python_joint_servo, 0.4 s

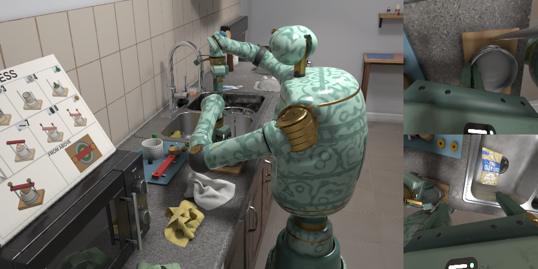R joints 114 56 -79 113 162 -138 94, 411 -256 237, 0 1 -100, 36 -93 -1, 110. L joints 74 3 -72 101 116 -125 20, 371 -75 46, -7 -16 -99, -91 43 -1, 4. Torso joints 319. Base. Camera 59 1314 726, 24 -89 -39, -97 -25 -4
right.servo_j([1.996, 0.970, -1.382, 1.979, 2.827, -2.413, 1.633])
right.gripper.move(0.110)
left.servo_j([1.286, 0.061, -1.252, 1.771, 2.031, -2.190, 0.353])
left.gripper.move(0.004)
torso.move(0.319)
base.move(0.000, 0.000, 0.000)

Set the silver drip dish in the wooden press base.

left.servo_j([1.278, 0.063, -1.254, 1.771, 2.022, -2.187, 0.347])
left.gripper.move(0.000)
